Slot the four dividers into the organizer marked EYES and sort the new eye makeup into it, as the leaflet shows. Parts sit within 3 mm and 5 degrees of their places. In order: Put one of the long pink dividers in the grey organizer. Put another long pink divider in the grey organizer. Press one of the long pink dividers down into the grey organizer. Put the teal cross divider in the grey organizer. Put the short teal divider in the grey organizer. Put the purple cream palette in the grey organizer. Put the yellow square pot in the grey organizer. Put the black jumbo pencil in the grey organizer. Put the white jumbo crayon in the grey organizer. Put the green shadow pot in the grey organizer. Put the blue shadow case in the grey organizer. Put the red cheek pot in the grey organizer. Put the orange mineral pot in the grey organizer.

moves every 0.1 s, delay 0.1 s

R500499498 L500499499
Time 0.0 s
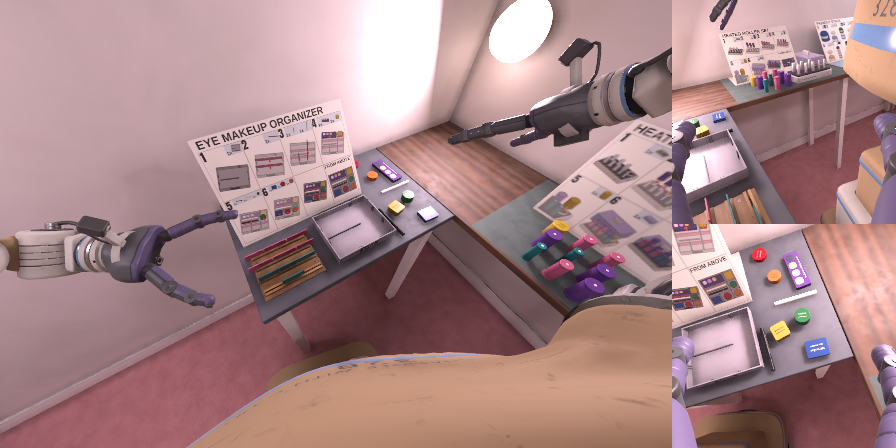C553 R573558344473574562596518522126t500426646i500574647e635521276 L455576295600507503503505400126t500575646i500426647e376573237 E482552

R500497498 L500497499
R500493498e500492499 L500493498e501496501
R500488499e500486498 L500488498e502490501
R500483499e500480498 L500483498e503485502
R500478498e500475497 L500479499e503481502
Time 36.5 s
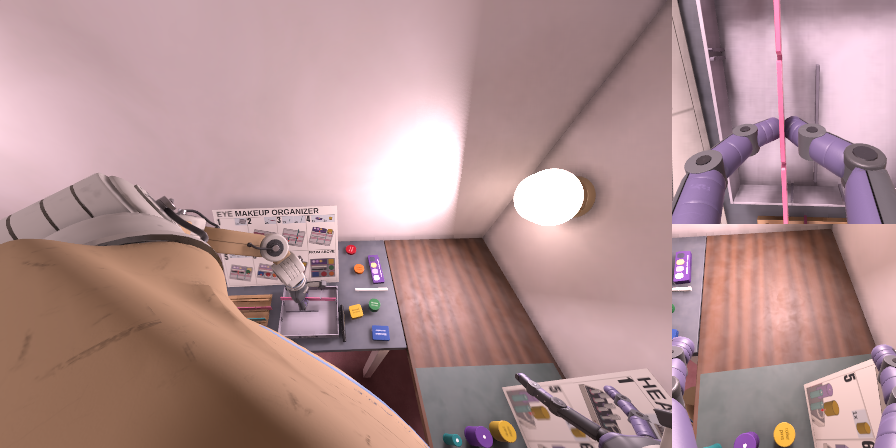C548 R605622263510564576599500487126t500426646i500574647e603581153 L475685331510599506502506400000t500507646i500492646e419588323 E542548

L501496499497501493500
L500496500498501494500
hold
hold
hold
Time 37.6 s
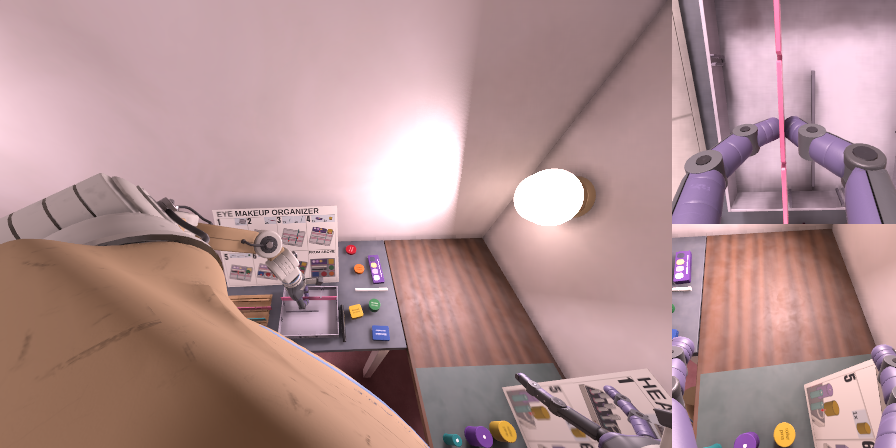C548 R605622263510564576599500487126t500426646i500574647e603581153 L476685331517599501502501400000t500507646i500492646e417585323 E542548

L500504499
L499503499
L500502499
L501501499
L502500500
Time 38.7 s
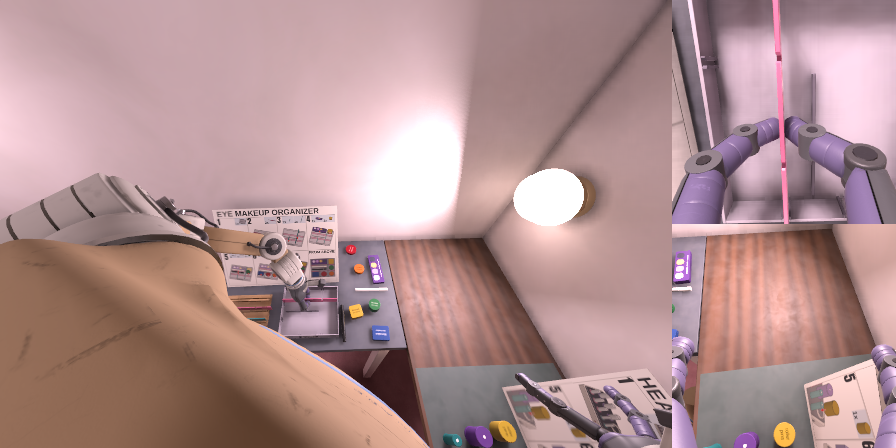C548 R605622263510564576599500487126t500426646i500574647e603581153 L477688331515599500502500400000t500507646i500492646e419588322 E542548

L500503500
L500505500
L499506499
L499507499500500499500
L498507499500500498500
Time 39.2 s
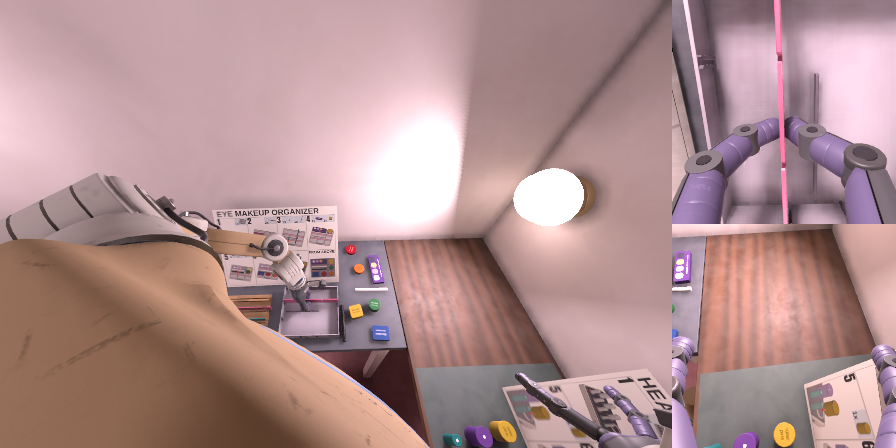C548 R605622263510564576599500487126t500426646i500574647e603581153 L477690331515599500502500400000t500507646i500492646e421589322 E542548

L498504499
L499501499500500498500
hold
hold
Lt500492496i500512495
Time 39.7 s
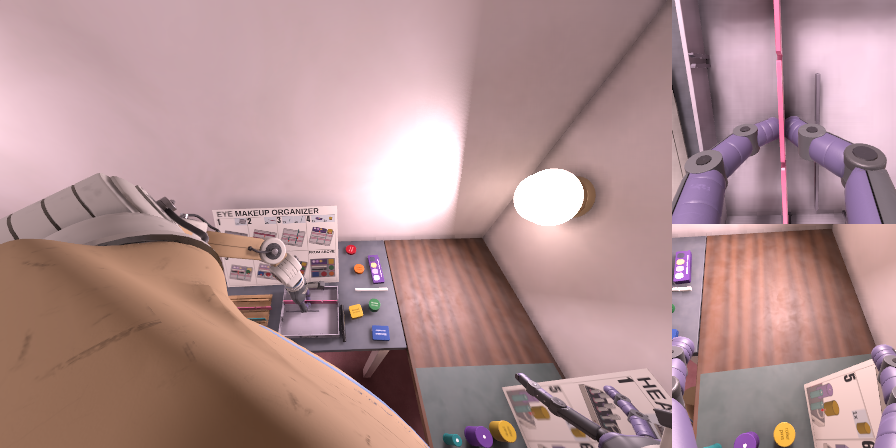C548 R605622263510564576599500487126t500426646i500574647e603581153 L477692331517598500502500400000t500506646i500492646e420589321 E542548

Lt500497499i500504499
Lt500501500i500499500
Lt500503500i500497500
Lt500505500i500495500
Lt500512500i500490500
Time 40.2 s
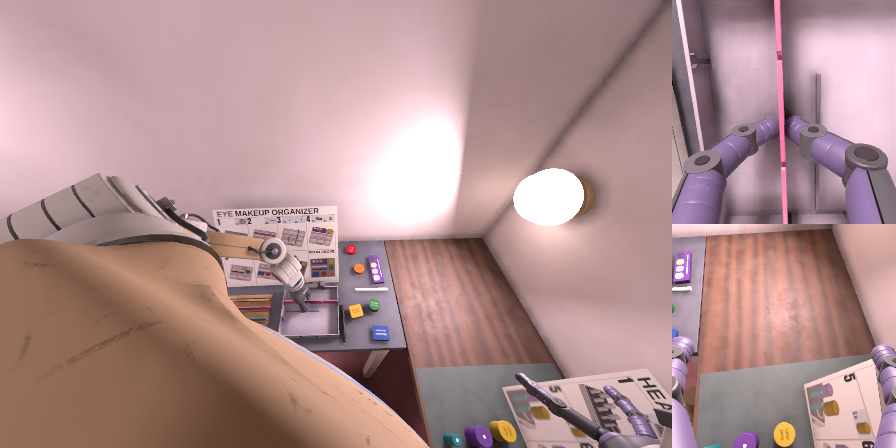C548 R605622263510564576599500487126t500426646i500574647e603581153 L477692331517598500502500400001t500508645i500490646e420589321 E542548

Lt500513500i500489500
Lt500513500i500489500
Li500491501
Lt500505501i500495501
Lt500496500i500506499
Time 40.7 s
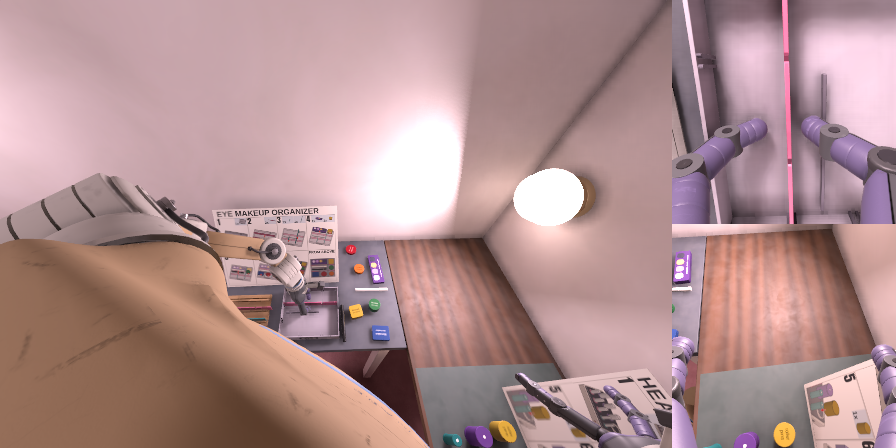C548 R605622263510564576599500487126t500426646i500574647e603581153 L477692331517598500502500400026t500522645i500479646e420589321 E542548

Lt500491498i500514496
L499498499t500487496i500519494
L499490499t500490497
L498480499t500496500i500506499
L490472499500500497500t500506503i500492504
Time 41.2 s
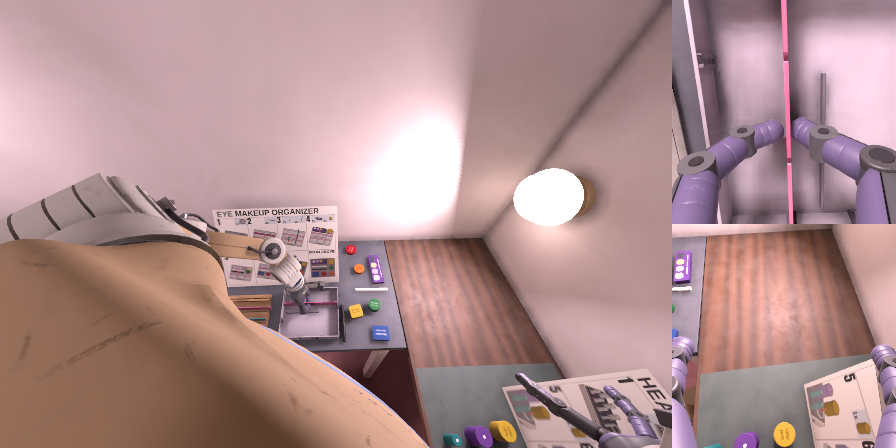C548 R605622263510564576599500487126t500426646i500574647e603581153 L476691331517598500502500400001t500511642i500494641e419589321 E542548

L478470498500500494500t500503502i500496503
L461476495500499490500t500497499i500504499
L448484494500499485500t500492497i500510496
L441490494500500482500t500503501i500495502
L439493495501500481500t500505503i500491504
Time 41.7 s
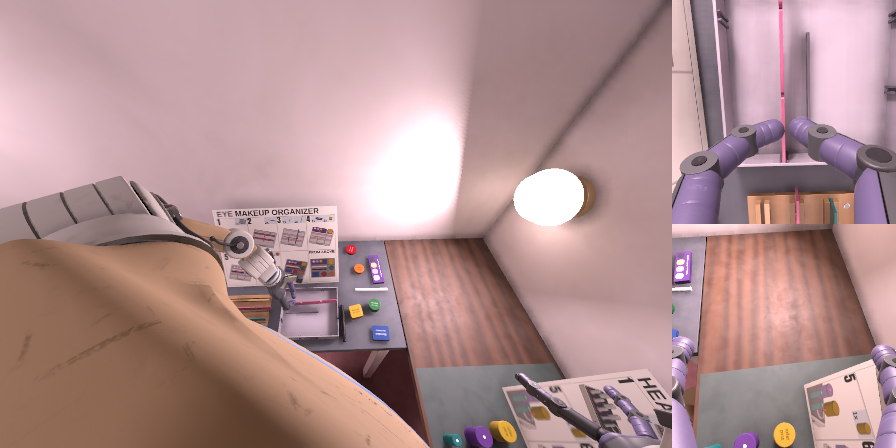C548 R605622263510564576599500487126t500426646i500574647e603581153 L460679329533595500503499400000t500510643i500495642e399568321 E542548

L439497495502500482500e483477493
L438501495502500482500
L442503495502500483500
L447504493501500484500
L459503494501500488500
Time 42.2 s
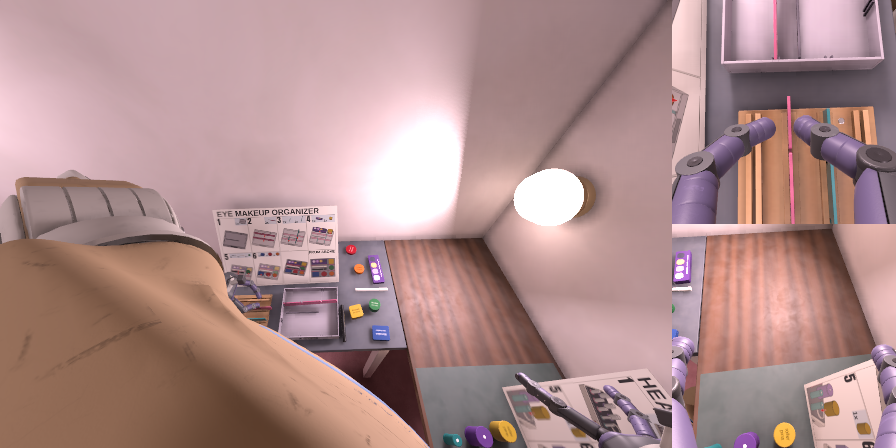C548 R605622263510564576599500487126t500426646i500574647e604581153 L433678327557582501503499400012t500515646i500486646e393563316 E542548

L471502495501500492500
L485501497501500496500
hold
hold
hold
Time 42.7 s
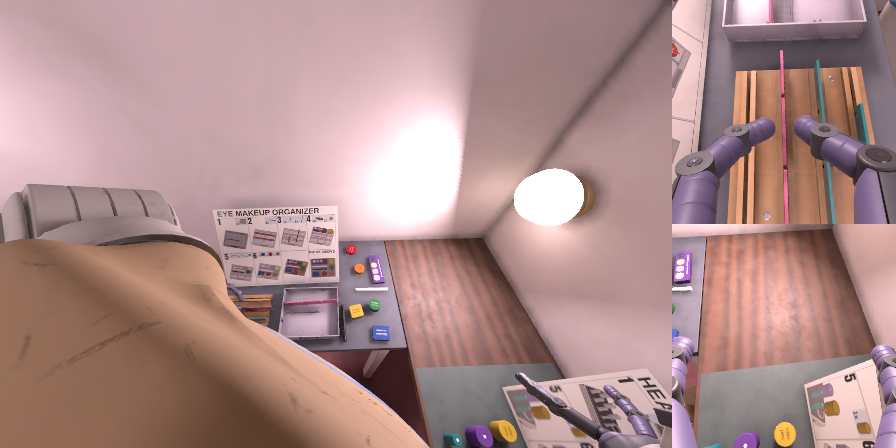C548 R605622263510564576599500487126t500426646i500574647e604581153 L421680326567574501503499400013t500515646i500486646e393572308 E542548

hold
hold
L499506498
L499514498
L500519498
L500519499
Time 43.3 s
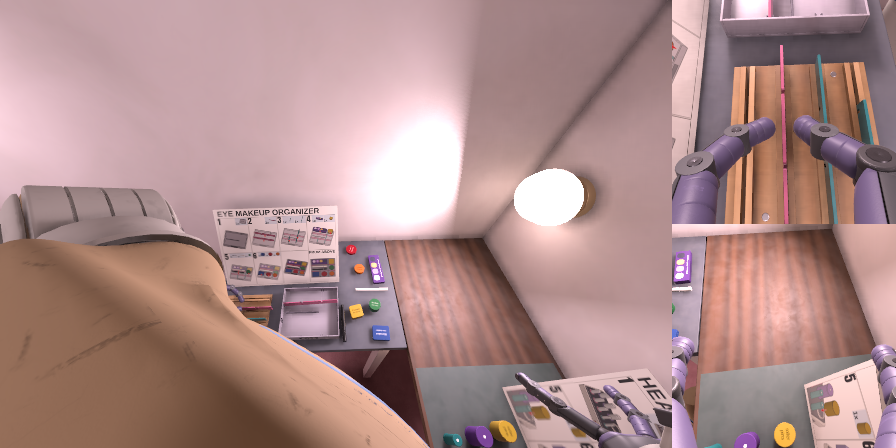C548 R605622263510564576599500487126t500426646i500574647e604581153 L421683326567574502503500400013t500515646i500486646e394575307 E542548

L500515499
L500511498
L500506499
hold
hold
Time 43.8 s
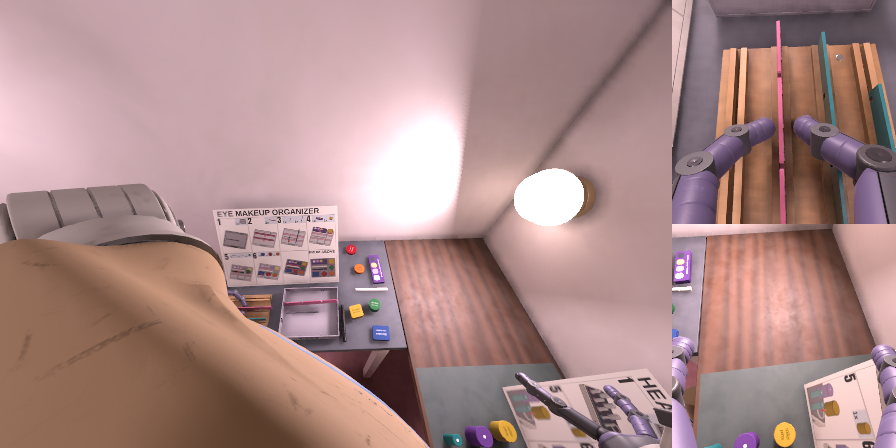C548 R605622263510564576599500487126t500426646i500574647e604581153 L421690325567574502503500400013t500515646i500486646e401585304 E542548

Lt500495500i500505500
hold
Lt500494500i500505500
Lt500495500i500505500
Lt500495500i500500499
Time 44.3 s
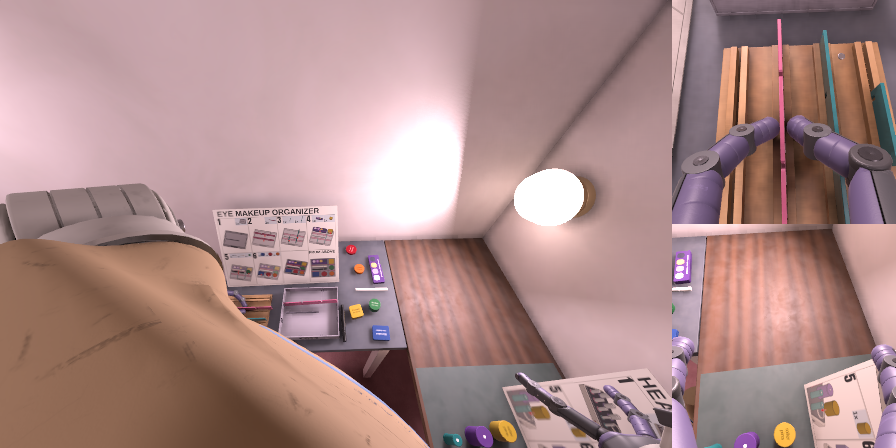C548 R605622263510564576599500487126t500426646i500574647e604581153 L421690326567574502503500400004t500510646i500489647e401585304 E542548

Lt500498499i500504498
Lt500495497i500510495
Lt500492495i500517492
L500497499t500491495i500519491
L499490498i500519491
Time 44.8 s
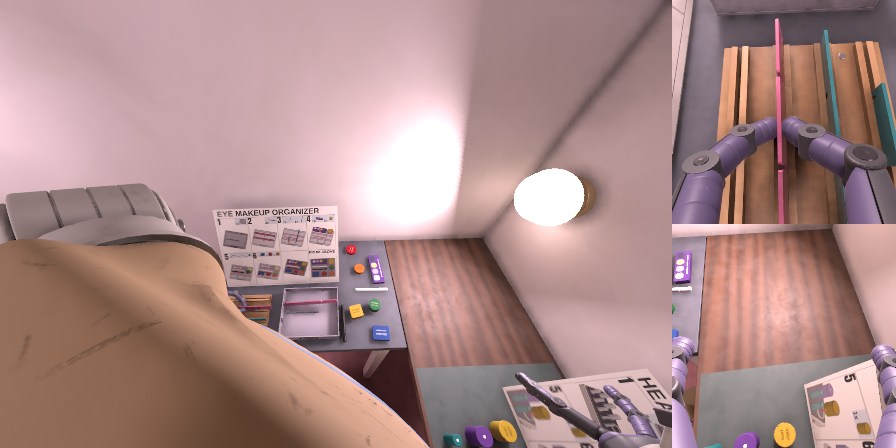C548 R605622263510564576599500487126t500426646i500574647e604581153 L421690325567574502503500400000t500506645i500491646e401585304 E542548

L500483498i500517492
L505477498
L514475498t500491496
L528480496
L541486493
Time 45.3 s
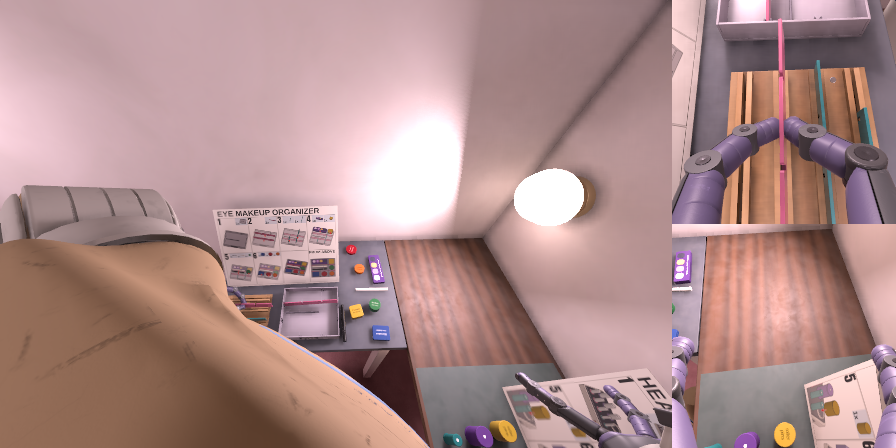C548 R605622263510564576599500487126t500426646i500574647e604581153 L424681325566575502503500400000t500506645i500492646e394574307 E542548

L549490492
L551491492
L553494491500501499500
L551496492e508506508
L552499492500501500500
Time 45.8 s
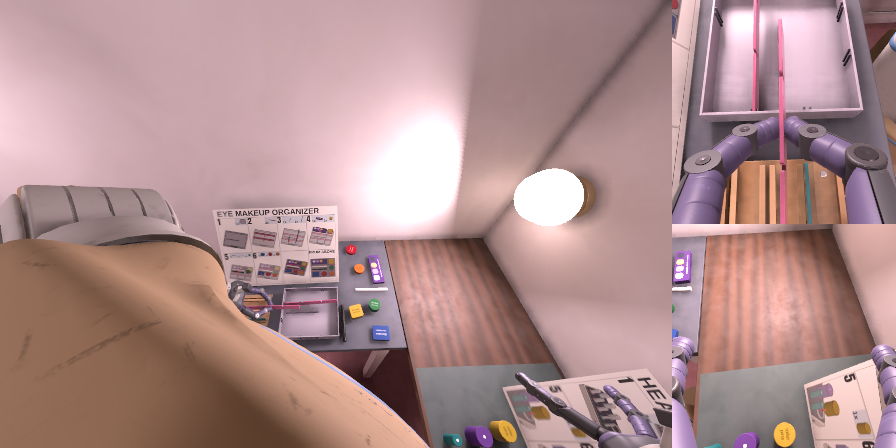C548 R605622263510564576599500487126t500426646i500574647e604581153 L453678321567574502503500400000t500506645i500492646e394569313 E542548

L551501492
L548503492
L540503493
L531502494
L521500496
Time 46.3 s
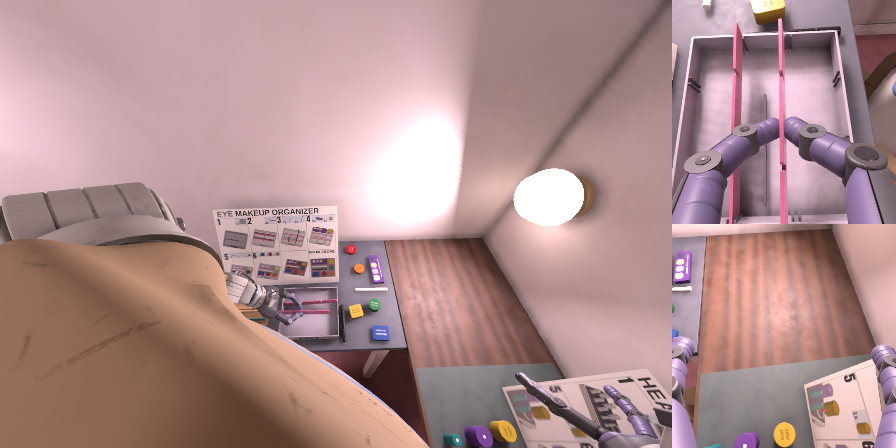C548 R605622263510564576599500487126t500426646i500574647e603581153 L474679318567574501502500400000t500506645i500492646e399576313 E542548

L511499498
hold
hold
hold
L499502498502500501500
L500505497504500502500
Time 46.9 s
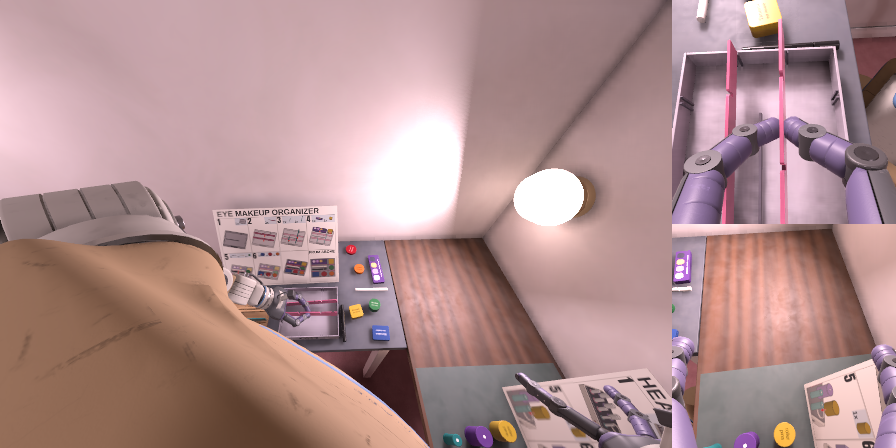C548 R605622263510564576599500487126t500426646i500574647e603581153 L478679317567575501502500400000t500506645i500492646e401579313 E542548

L500506496504499503500
L500505496504498503500
L500505497
L500504498
L499503499
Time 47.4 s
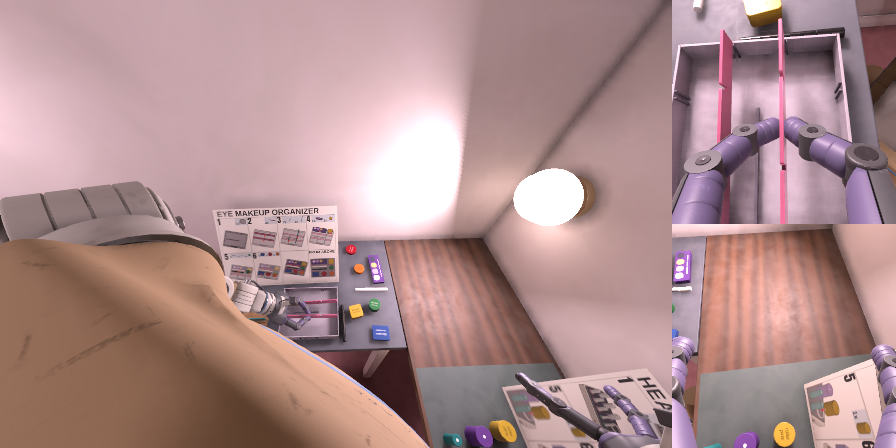C548 R605622263510564576599500487126t500426646i500574647e603581153 L478683316564577507503506400000t500506645i500492646e401582310 E542548

L499502500
L501501499
L502500499
L502500499
L501502500
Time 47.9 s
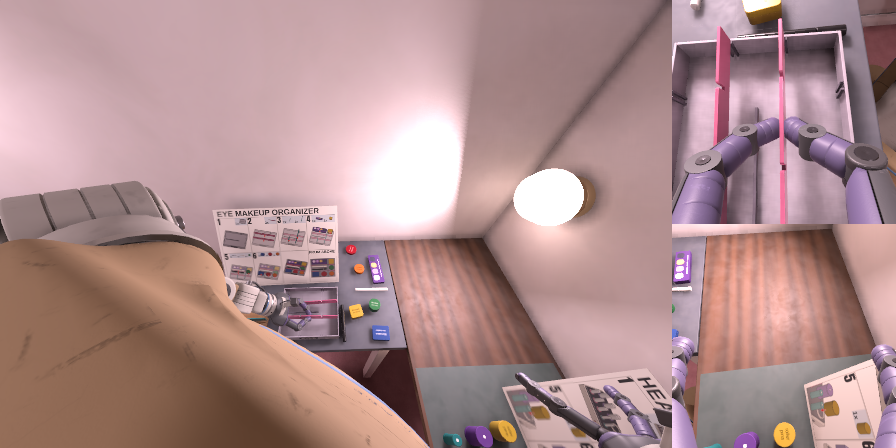C548 R605622263510564576599500487126t500426646i500574647e603581153 L478684316564577507503506400000t500506645i500492646e402583309 E542548

L500503499
L500503499
L499505499
L499506500500500499500
L499507499500500498500
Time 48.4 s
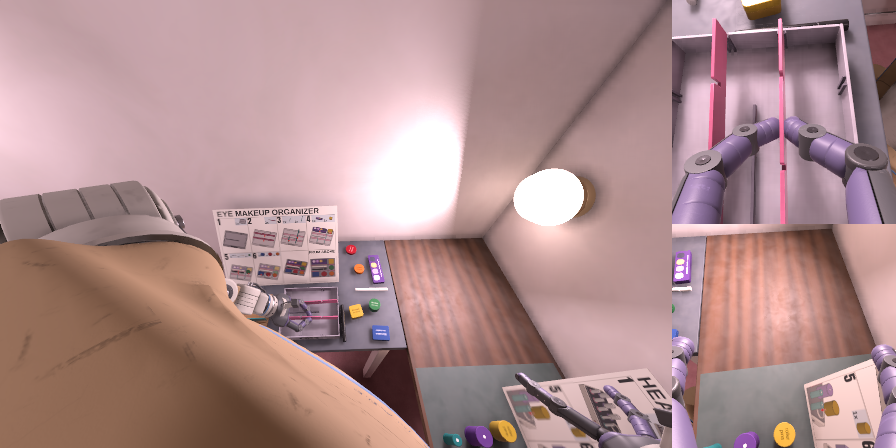C548 R605622263510564576599500487126t500426646i500574647e603581153 L478687316564577507503506400000t500506645i500492646e403585309 E542548

L499507499500500497500
L498507499
L498506499500500498500
L499504499
hold
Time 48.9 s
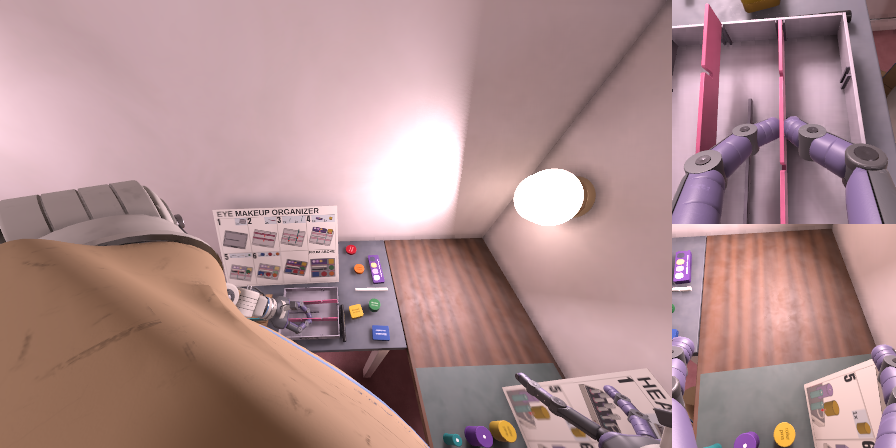C548 R605622263510564576599500487126t500426646i500574647e603581153 L478691316567574506504505400000t500506645i500492646e405588306 E542548

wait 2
Lt500495498i500508497
Lt500501500i500501500
Lt500502500i500498500
Lt500504500i500496500
Lt500509500i500491500
Lt500510500i500491500
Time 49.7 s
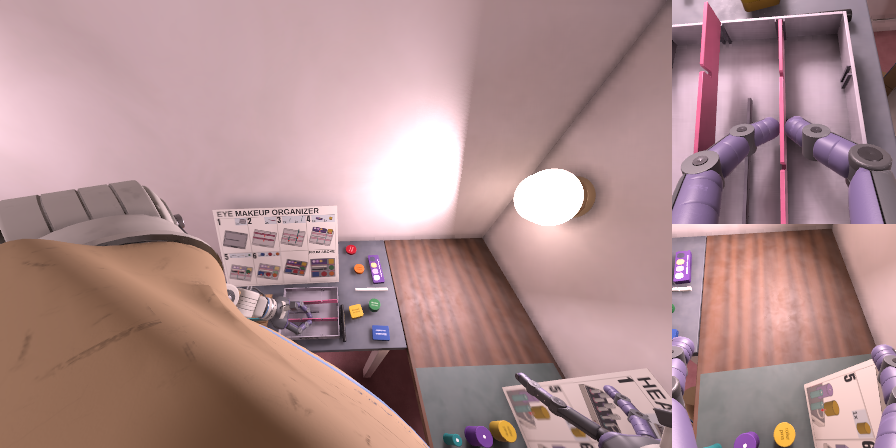C548 R605622263510564576599500487126t500426646i500574647e603581153 L478691316567574506504505400004t500510645i500489646e405588306 E542548

Li500494500
Lt500503501
L500494500
L500485500
L499476501
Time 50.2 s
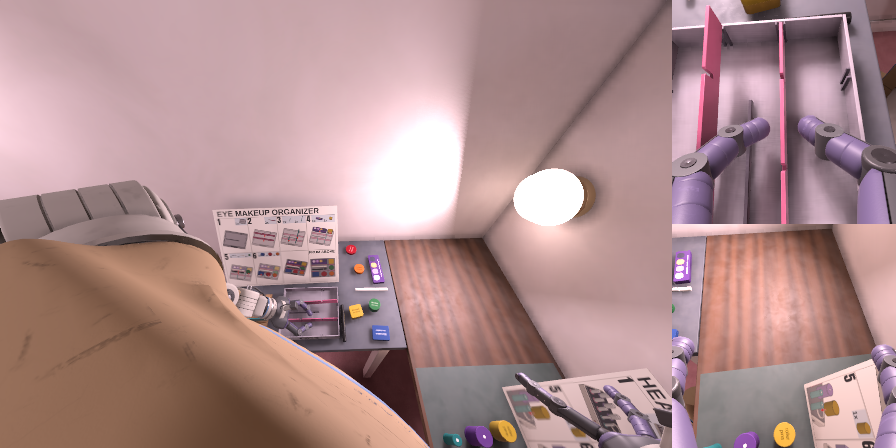C548 R605622263510564576599500487126t500426646i500574647e603581153 L478689316567574506504505400020t500518646i500482646e405588306 E542548

L498470504500501499500
L498473514499501496500t500497499i500502499
L497487525497501494500t500494498i500508498
L496497531496501493500t500498499i500502499
L497500527497501493500t500495498i500508498
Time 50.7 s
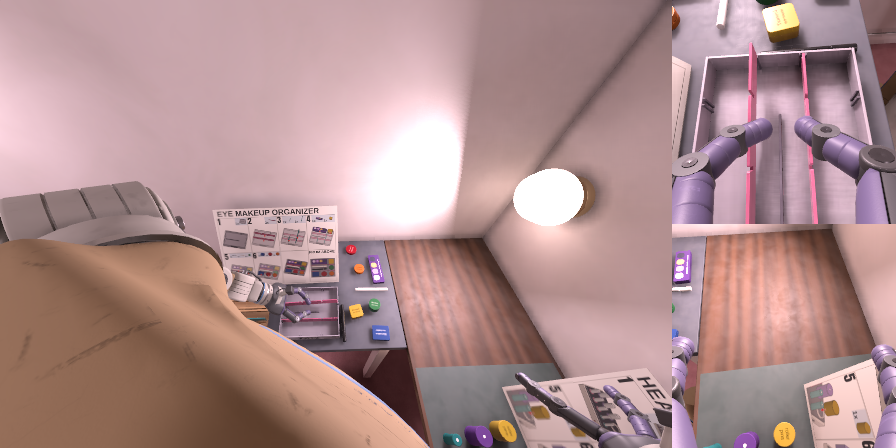C548 R605622263510564576599500487126t500426646i500574647e603581153 L478679324571571504503503400012t500515645i500486645e401580312 E542548

L498500518t500500501i500500501
L499499507499500498500t500496499i500506498
L499499501t500503502i500496502
Lt500503501
hold
